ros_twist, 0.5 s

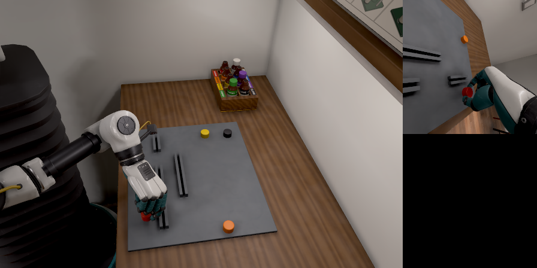R 223 -465 43, -30 -12 -95, 38 -92 0, 11, tips 15 29 124, 15 66 125, 7 44 68, -10 41 60, -21 40 54. Base. Camera 53 -921 735, 43 60 -67, 83 -56 3

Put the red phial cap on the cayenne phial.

twist: {linear: {x: 0.180, y: 0.097, z: 0.094}, angular: {x: -0.01, y: -0.02, z: 0.60}}
gripper: {position: 0.000}
thumb: {thumb_x: 0.000, thumb_y: 0.000, thumb_z: 0.000}
index: {index_x: 0.000, index_y: 0.000, index_z: 0.000}
middle: {middle_x: 0.000, middle_y: 0.000, middle_z: -0.007}
ring: {ring_x: -0.002, ring_y: 0.002, ring_z: -0.004}
little: {little_x: -0.001, little_y: 0.002, little_z: -0.005}
cmd_vel: {linear: {x: 0.000, y: 0.000}, angular: {z: 0.000}}
